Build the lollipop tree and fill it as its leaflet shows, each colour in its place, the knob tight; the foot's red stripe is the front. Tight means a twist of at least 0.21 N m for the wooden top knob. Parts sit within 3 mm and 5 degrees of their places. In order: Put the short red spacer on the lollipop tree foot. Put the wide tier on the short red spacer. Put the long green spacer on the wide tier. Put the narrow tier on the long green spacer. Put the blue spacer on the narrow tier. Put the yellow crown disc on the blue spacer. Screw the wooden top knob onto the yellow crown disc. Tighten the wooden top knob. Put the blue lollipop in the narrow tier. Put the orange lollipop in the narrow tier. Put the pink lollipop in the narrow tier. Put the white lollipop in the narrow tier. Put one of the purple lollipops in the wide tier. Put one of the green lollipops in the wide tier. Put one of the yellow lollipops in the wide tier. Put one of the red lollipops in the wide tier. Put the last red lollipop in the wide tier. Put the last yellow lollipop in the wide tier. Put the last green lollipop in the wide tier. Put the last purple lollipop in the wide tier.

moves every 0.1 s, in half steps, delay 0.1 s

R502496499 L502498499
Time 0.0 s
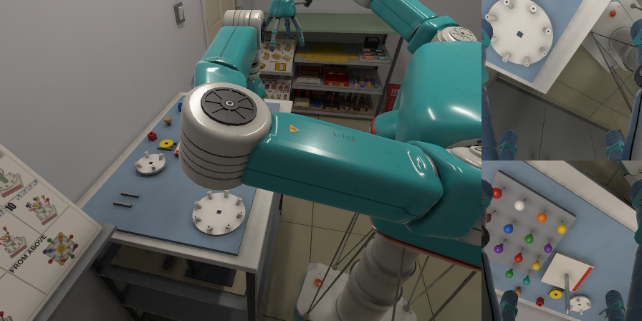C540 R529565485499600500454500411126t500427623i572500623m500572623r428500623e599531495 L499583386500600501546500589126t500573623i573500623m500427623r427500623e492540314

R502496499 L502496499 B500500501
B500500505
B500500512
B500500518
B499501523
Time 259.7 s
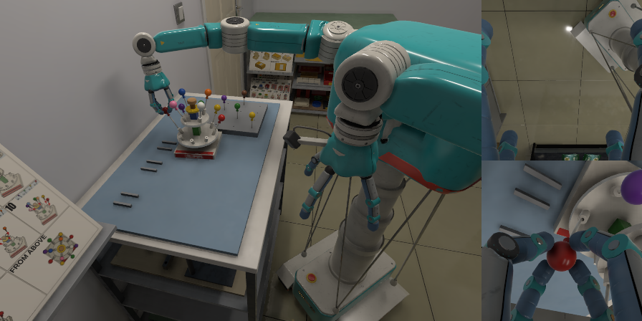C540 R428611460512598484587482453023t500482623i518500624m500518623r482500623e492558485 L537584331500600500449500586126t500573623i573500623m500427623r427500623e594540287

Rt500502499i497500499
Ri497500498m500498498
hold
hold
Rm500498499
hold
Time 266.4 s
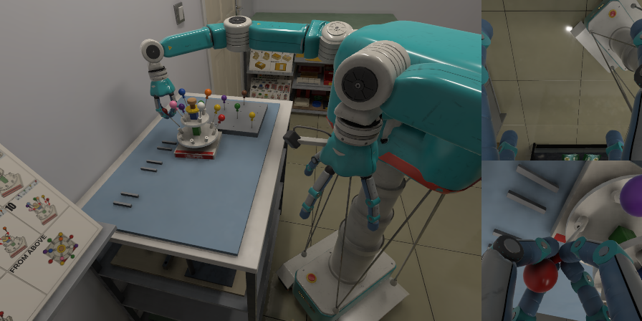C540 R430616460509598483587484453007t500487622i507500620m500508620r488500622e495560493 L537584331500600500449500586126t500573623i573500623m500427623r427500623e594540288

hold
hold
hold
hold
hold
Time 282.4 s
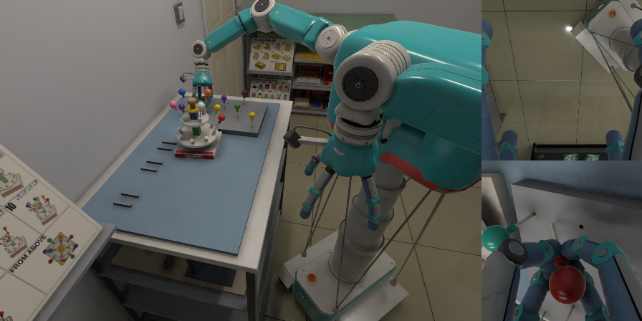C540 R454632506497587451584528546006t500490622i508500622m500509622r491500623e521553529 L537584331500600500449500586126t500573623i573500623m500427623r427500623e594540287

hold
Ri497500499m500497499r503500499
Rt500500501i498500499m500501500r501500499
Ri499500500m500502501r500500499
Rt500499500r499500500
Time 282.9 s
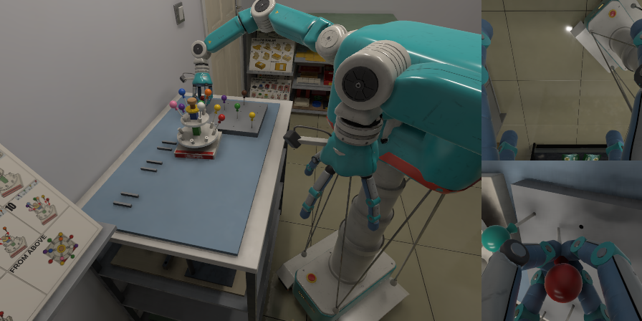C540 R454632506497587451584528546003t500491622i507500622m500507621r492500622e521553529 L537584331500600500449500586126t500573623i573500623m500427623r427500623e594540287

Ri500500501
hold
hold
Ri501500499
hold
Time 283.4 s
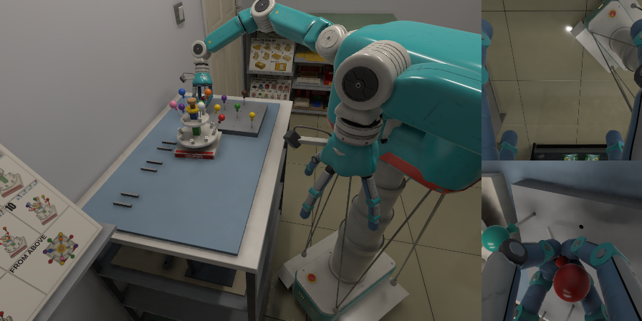C540 R454632506497587451584528546006t500490622i508500623m500509622r491500622e521553529 L537584331500600500449500586126t500573623i573500623m500427623r427500623e594540287

hold
Rt500501500i499500500m500499500r501500500
Rt500503499i496500498m500496498r504500498
hold
Rt500501500r503500499
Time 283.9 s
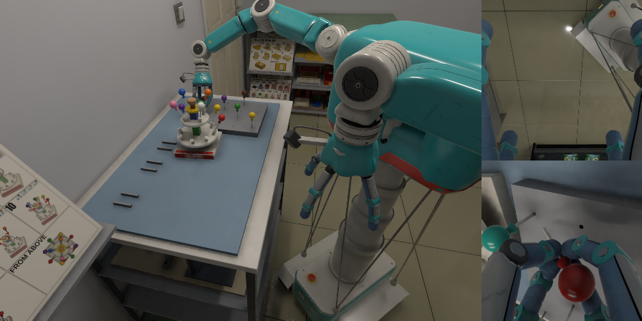C540 R454632506497587451584528546003t500492622i508500622m500508622r492500622e521553529 L537584331500600500449500586126t500573623i573500623m500427623r427500623e594540287

Ri498500500m500499500r501500500
Rt500499500i499500500m500501500
Ri500500501m500502501r501500500
Rm500501500r499500500
hold
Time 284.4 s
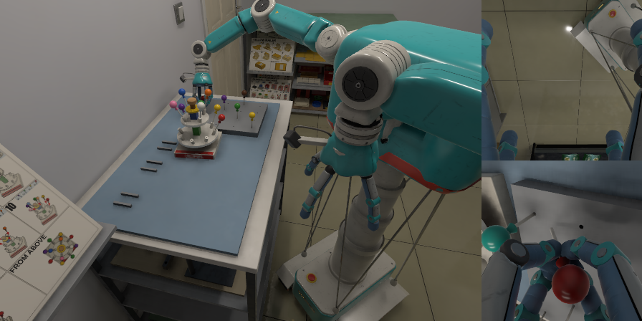C540 R454632506497587451584528546004t500491622i508500622m500508622r492500622e521553529 L537584331500600500449500586126t500573623i573500623m500427623r427500623e594540287

hold
Ri501500499
hold
hold
Rt500501500i498500499m500498499r502500499
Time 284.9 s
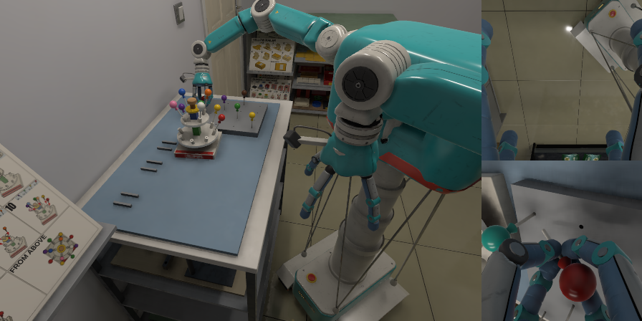C540 R454632506497587451584528546005t500491622i509500622m500509622r491500622e521553529 L537584331500600500449500586126t500573623i573500623m500427623r427500623e594540287

Rt500503499i495500498m500495498r505500498
Rt500504498i494500497m500494497r506500497
Rt500502499i495500498m500496498r504500498
Rt500501500i497500500m500499500r502500500
Rt500499500i499500500m500501500r501500500
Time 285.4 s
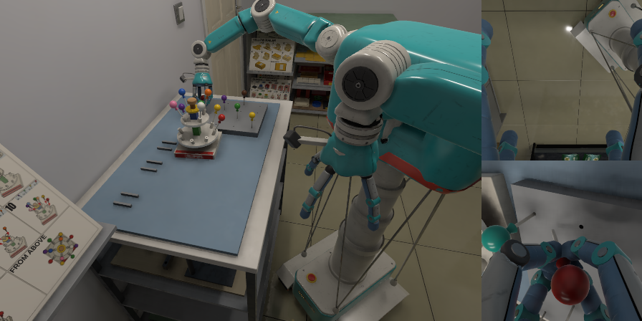C540 R454632506497587451584528546001t500492622i507500621m500507621r493500622e521553529 L537584331500600500449500586126t500573623i573500623m500427623r427500623e594540287

Rm500501501
Rr500500499
Rt500499501i499500500
Ri499500500r499500500
Ri500500501m500501500
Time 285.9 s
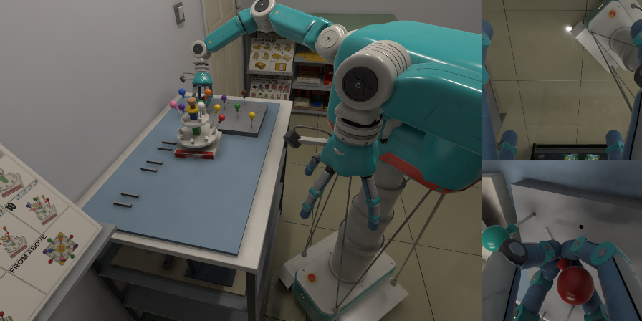C540 R454632506497587451584528546005t500491622i508500623m500509623r491500622e521553529 L537584331500600500449500586126t500573623i573500623m500427623r427500623e594540287

Rt500499500i503500500m500502500r498500501
Ri503500500r498500501
Ri502500500
hold
hold
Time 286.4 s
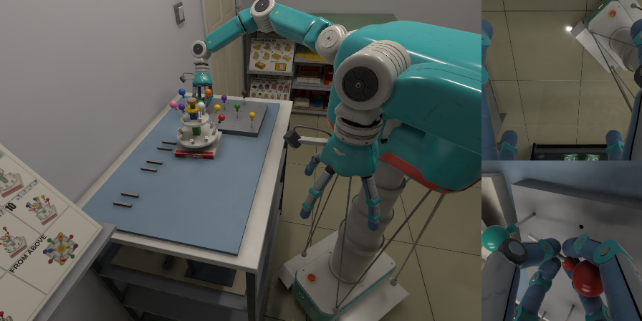C540 R454632506497587451584528546008t500489623i511500623m500511623r489500623e521553529 L537584331500600500449500586126t500573623i573500623m500427623r427500623e594540287

hold
hold
hold
hold
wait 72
R501494502508500498500
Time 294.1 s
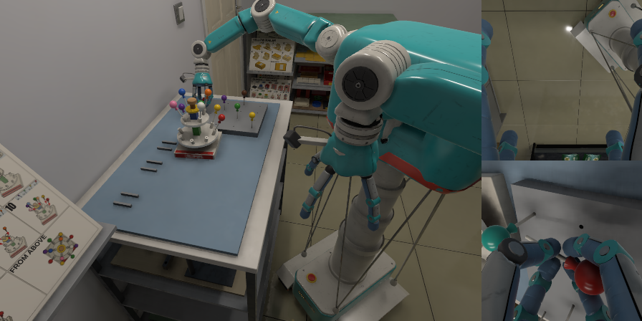C540 R454632506497587451584528546008t500489623i511500623m500511623r489500623e521553529 L537584331500600500449500586126t500573623i573500623m500427623r427500623e594540287

R501490502517500498500
R501488502523500496500
R502488504528500496500
R502488504529500495500
R501488502529500495500e492488490
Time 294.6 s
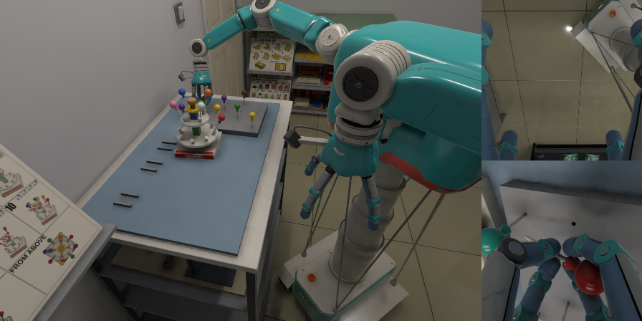C540 R454630507500594466585518550008t500489623i511500623m500511623r489500623e521551529 L537584331500600500449500586126t500573623i573500623m500427623r427500623e594540287

R501488502529500495500
R502488504529500495500
R502490504529500495500
R501490502529500495500
R501490502529500495500
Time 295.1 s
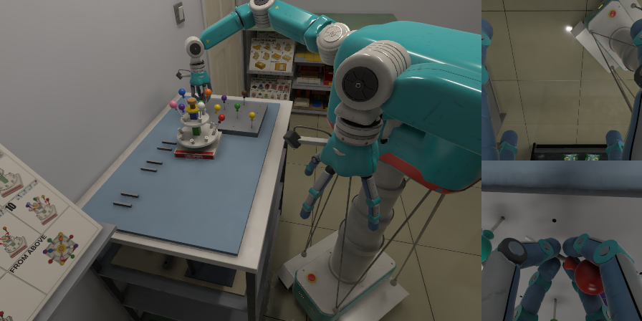C540 R454628508505600494585499553008t500489623i511500623m500511623r489500623e518549526 L537584331500600500449500586126t500573623i573500623m500427623r427500623e594540288

R501488502529500495500
R501488502529500495500
R502490504531500494500
R502490504531500494500
R502490504529500495500
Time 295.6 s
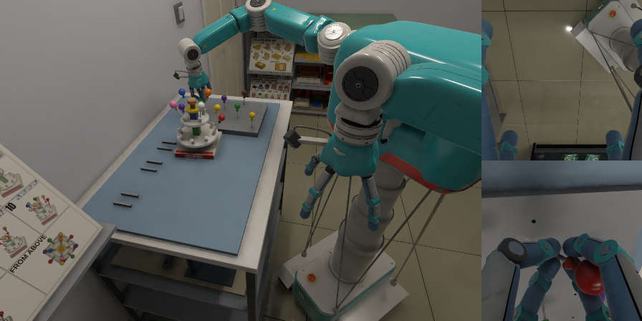C540 R454626509509597522585481550008t500489623i511500623m500511623r489500623e514551522 L537584331500600500449500586126t500573623i573500623m500427623r427500623e594540288

R501490502529498495500
R501490502529498495500
R501490502530500497500
R502490504528500496500
R502490504523500496500
